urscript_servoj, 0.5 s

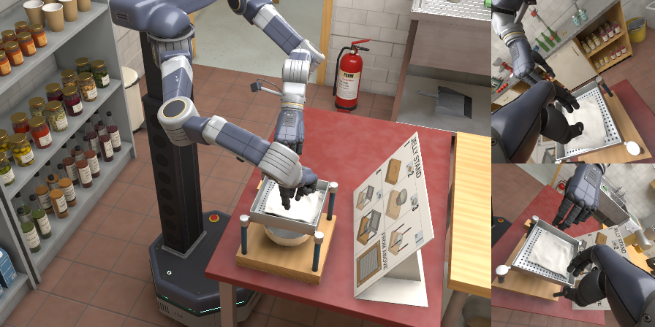R joints 48 85 -71 33 108 -104 -100, 546 -401 285, 0 0 -100, 1 100 0, 25, tips 15 27 124, 23 67 125, 6 67 126, -10 40 67, -21 39 60. L joints -21 69 -53 63 53 -68 -1, 456 -270 281, 2 -7 -100, -32 94 -8, 25, tips 15 -27 124, 23 -66 126, 6 -67 125, -10 -41 66, -22 -39 60. Torso joints 730. Base. Camera 916 -1296 1205, -37 67 -64, 88 48 0
servoj([0.8419, 1.4857, -1.2463, 0.5800, 1.8896, -1.8170, -1.7387]) # right
rq_move(189) # right
set_thumb([0.015, 0.027, 0.124]) # right
set_index([0.023, 0.067, 0.125]) # right
set_middle([0.006, 0.067, 0.126]) # right
set_ring([-0.010, 0.040, 0.067]) # right
set_little([-0.021, 0.039, 0.060]) # right
servoj([-0.3627, 1.1976, -0.9299, 1.0977, 0.9271, -1.1801, -0.0238]) # left
rq_move(190) # left
set_thumb([0.015, -0.027, 0.124]) # left
set_index([0.023, -0.066, 0.126]) # left
set_middle([0.006, -0.067, 0.125]) # left
set_ring([-0.010, -0.041, 0.066]) # left
set_little([-0.022, -0.039, 0.060]) # left
set_torso([0.730])
set_base([0.000, 0.000, 0.0000])

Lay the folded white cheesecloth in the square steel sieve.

servoj([0.9276, 1.5183, -1.2018, 0.4845, 1.8675, -1.8007, -1.6857]) # right
set_index([0.024, 0.067, 0.126]) # right
set_middle([0.006, 0.066, 0.125]) # right
set_ring([-0.010, 0.040, 0.066]) # right
servoj([-0.0439, 1.0792, -0.9606, 1.5786, 0.8355, -1.4545, 0.2311]) # left
rq_move(188) # left
set_index([0.024, -0.067, 0.126]) # left
set_ring([-0.010, -0.041, 0.065]) # left
set_little([-0.021, -0.039, 0.059]) # left
set_torso([0.731])
set_base([0.000, 0.000, 0.0001])
